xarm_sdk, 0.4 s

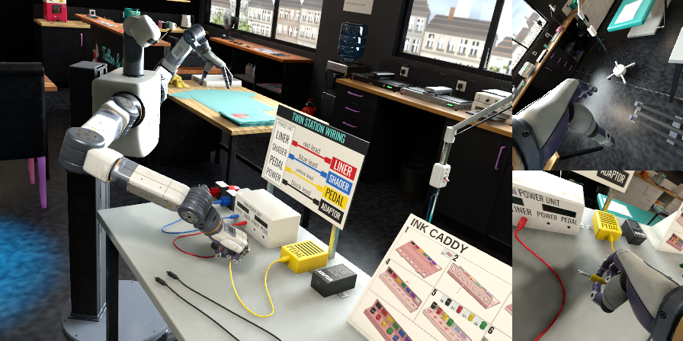R 481 -544 25, -4 24 -97, 99 15 0, 2, tips 17 34 106, 19 58 108, 6 44 64, -10 41 57, -21 40 52. L 300 360 322, 0 0 -100, -100 0 0, 96, tips 15 12 123, 21 -106 124, 4 -106 125, -13 -107 122, -28 -104 102. Base. Camera 536 -1699 726, -1 94 -35, 99 5 11
right.set_servo_cartesian([481.2, -544.4, 25.0, -179.8, -14.3, 98.5])
right.set_gripper_position(20)
right.move_thumb(17.5, 33.7, 106.1)
right.move_index(18.8, 58.0, 108.1)
right.move_middle(6.2, 44.1, 63.8)
right.move_ring(-9.6, 40.9, 57.4)
right.move_little(-21.3, 40.3, 52.2)
left.set_servo_cartesian([299.8, 359.8, 322.0, -180.0, 0.0, -90.0])
left.set_gripper_position(850)
left.move_thumb(15.1, 12.0, 123.1)
left.move_index(21.1, -105.7, 124.2)
left.move_middle(4.0, -106.2, 125.3)
left.move_ring(-12.5, -106.9, 121.5)
left.move_little(-28.1, -104.4, 102.2)
base.move(0.0, 0.0, 0.0)

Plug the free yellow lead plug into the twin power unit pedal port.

right.set_servo_cartesian([485.7, -520.0, 40.2, -179.5, -14.2, 81.3])
right.set_gripper_position(0)
right.move_thumb(18.5, 40.8, 103.1)
right.move_index(19.9, 49.9, 104.1)
right.move_middle(6.2, 44.8, 63.0)
right.move_ring(-10.5, 41.5, 56.8)
right.move_little(-21.3, 41.3, 51.2)
left.set_servo_cartesian([299.9, 359.7, 322.0, -180.0, 0.0, -90.0])
base.move(0.1, 0.1, 0.0)
